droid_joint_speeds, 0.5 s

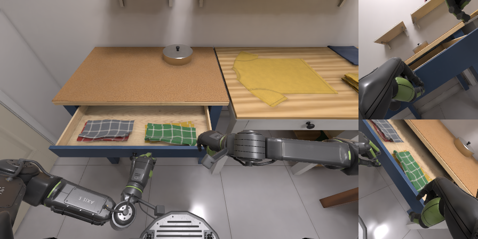R joints 61 52 -85 137 -145 68 -116, 355 -90 803, -4 7 -100, 89 46 0, 18, tips 15 24 124, 15 70 125, 6 43 74, -10 40 66, -22 39 60. L joints 48 42 -121 122 -53 -89 116, 363 105 728, 66 -17 -74, -73 10 -68, 0, tips 14 -38 125, 18 -50 125, 6 -44 72, -10 -40 64, -21 -39 58. Torso joints 344. Base. Head 0 50. Camera 98 0 1309, 64 0 -77, 0 -100 0

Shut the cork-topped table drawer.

[0.00, 0.00, 0.00, 0.00, 0.00, 0.00, 0.00, 0.82, 0.000, 0.000, 0.000, 0.000, 0.000, 0.000, 0.000, 0.000, 0.000, 0.000, 0.000, 0.000, 0.000, 0.000, 0.000, -0.09, -0.08, 0.01, -0.32, -0.25, -0.04, 0.20, 1.00, 0.000, 0.000, 0.000, 0.000, 0.000, 0.000, 0.000, 0.000, 0.000, 0.000, 0.000, 0.000, 0.000, 0.000, 0.000, 0.000, 0.000, 0.000, 0.000, 0.00, 0.00]
